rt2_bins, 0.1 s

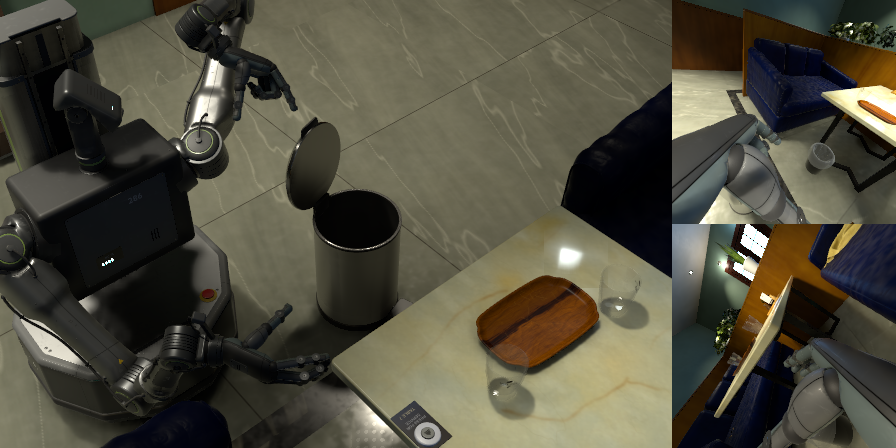R 692 107 631, 11 99 3, 98 -10 -15, 114, tips 18 -13 147, 25 124 148, 5 125 149, -15 125 145, -33 123 122. L 232 363 803, 65 -28 -70, -30 -95 10, 83, tips 18 13 147, 18 -124 147, 7 -52 89, -12 -47 80, -25 -46 71. Camera 1541 -481 1945, -56 45 -70, 64 77 -2

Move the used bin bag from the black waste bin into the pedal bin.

0 128 128 138 128 128 128 0 128 128 128 128 128 128 128 128 128 128 128 128 128 128 128 129 128 137 128 128 128 69 128 128 128 128 128 128 128 128 128 128 128 128 128 128 128
